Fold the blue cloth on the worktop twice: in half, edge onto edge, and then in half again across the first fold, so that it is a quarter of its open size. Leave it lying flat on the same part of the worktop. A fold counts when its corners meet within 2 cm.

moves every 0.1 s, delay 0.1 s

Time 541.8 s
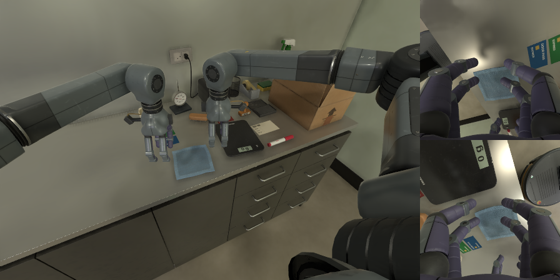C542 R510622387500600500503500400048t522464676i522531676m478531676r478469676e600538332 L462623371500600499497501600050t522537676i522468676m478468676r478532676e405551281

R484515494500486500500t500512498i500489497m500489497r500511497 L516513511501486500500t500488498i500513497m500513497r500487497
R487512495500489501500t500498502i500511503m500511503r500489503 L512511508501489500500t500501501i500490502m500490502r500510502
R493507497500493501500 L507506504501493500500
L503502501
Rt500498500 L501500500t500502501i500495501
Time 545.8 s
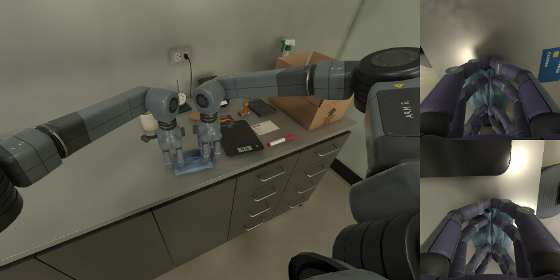C542 R502641384499600500525500403000t522494677i522509678m478512677r478486677e591541337 L469641375500600500475500597000t522506677i522491678m478488676r478514676e415560285

R500482501502500500500m500493500r500508499 L499481501502499500500m500506500r500494500
R499474503503500500500m500493499r500507499 L499475502502500501500m500508499r500492499
R499473506503500500500m500492498r500508499 L499474505502500501500m500509498r500491498
R498476509502500501500t500506497i500491496m500493497r500506497 L498476509502500501500t500494497i500508496m500506497r500494497
R497484511t500509496i500486494m500488495r500510495 L497483511t500491496i500513494m500511495r500489495
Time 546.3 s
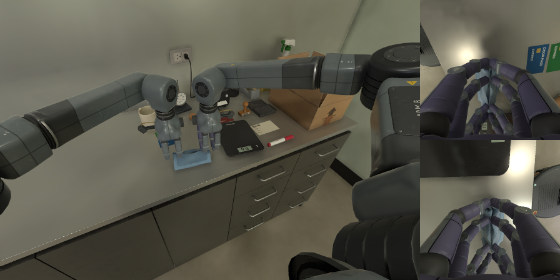C542 R502630386499600504526504403000t522494678i522509679m478510678r478490678e594539336 L468630377499600504474496596000t522506678i522491679m478490678r478512678e413555285

R496491512501500500500t500513494i500481491m500483492r500516492 L496491512501500500500t500487494i500519491m500516492r500483492
R497496509t500516493i500478489m500480490r500520491 L497497509t500485492i500523489m500520490r500479490
Ri500478489m500480490r500520491
R500500500t500515493 Lt500485493
Lm500520491
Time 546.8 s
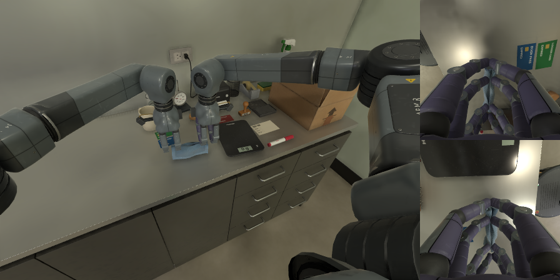C542 R501626390499600505525505403000t522495677i522508678m478509678r478490677e592538336 L467626381499600505474495596000t522505677i522492678m478490677r478511677e416553286

R500500500
hold
hold
hold
R501506496502500501500 L501506496503500501500
